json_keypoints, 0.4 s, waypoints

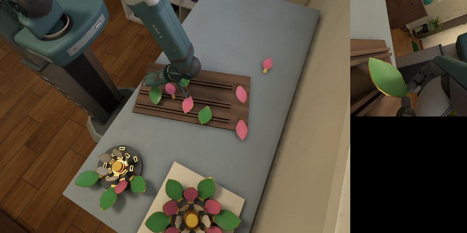R 402 56 65, -33 29 -90, -81 -57 12, 2, tips 17 34 106, 18 58 108, 7 44 67. Base. Camera 701 -266 710, -21 32 -92, 89 46 -4
{"arm": {"points": [441.9, 21.0, 173.0, 411.1, 62.2, 64.0, 392.9, 49.5, 66.7], "thumb": [17.5, 33.6, 106.2], "index": [18.4, 58.1, 107.5], "middle": [6.6, 43.8, 66.6]}, "base": [0.0, 0.0, 0.000]}

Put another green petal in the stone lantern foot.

{"arm": {"points": [463.6, 23.1, 185.1, 434.7, 85.0, 85.9, 422.2, 69.6, 82.0], "thumb": [17.6, 35.5, 105.2], "index": [18.5, 55.6, 106.4], "middle": [6.6, 43.9, 66.8]}}
